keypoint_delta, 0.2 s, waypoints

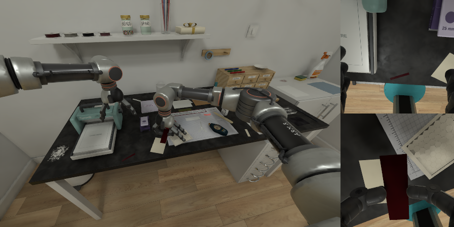R -26 511 461, 0 100 0, 98 0 -19, 24, tips 0 -22 129, 23 102 129, 0 19 130, -23 102 130. L -257 392 489, 0 100 0, 98 0 21, 126, tips 0 76 145, 23 -74 147, 0 -74 147, -23 -74 147. Camera 571, 0 62 79, 100 0 0

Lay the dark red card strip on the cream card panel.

R492506497506501499497501500t500500499i500500500m500499500r500500500 L500500500
